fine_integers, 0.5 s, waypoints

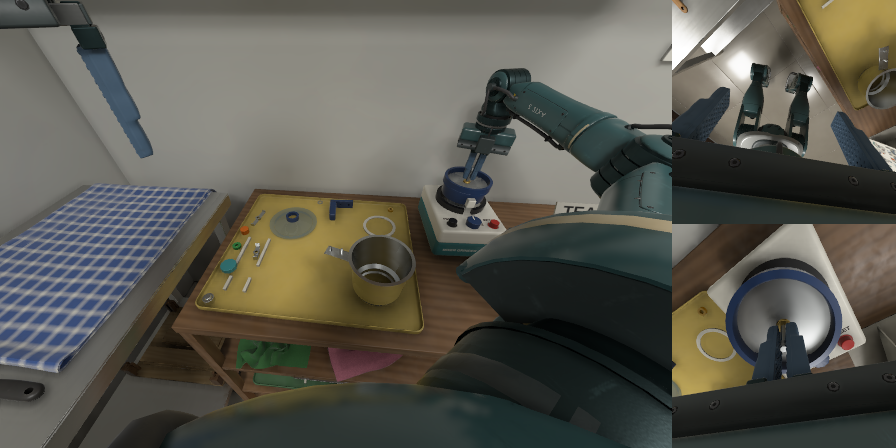R 363 -667 973, 1 0 -100, -86 -51 -1, 7. L 351 33 1225, 0 0 -100, 0 -100 0, 110. Base. Head -35 42. Camera 98 -48 1308, 61 -43 -67, -57 -82 0
36311,-66719,97260,-27309,15511,-137,690,35108,3324,122529,31410,26,-9,11000,0,0,0,-6095,7328

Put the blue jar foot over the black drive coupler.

36248,-66665,96023,-27302,15514,-143,0,35098,3343,122535,31408,27,-6,11000,6,5,1,-6086,7325
